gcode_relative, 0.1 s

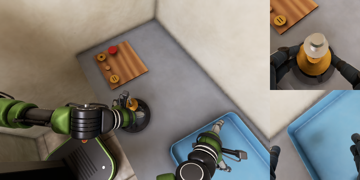R 655 -432 972, 57 -36 -74, -69 -69 -21, 126, tips 0 -75 146, 12 74 147, -12 74 147. L 517 -113 955, 49 32 -81, 51 -86 -2, 50, tips 0 33 144, 12 -34 146, -12 -34 146. Base. Camera 428 -285 1522, 24 34 -91, 75 -66 -5

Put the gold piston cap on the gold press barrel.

T2 G91 G1 X-0.3 Y-0.1 Z-3.1 A-0.2 B0.1 C0.0 S35.6
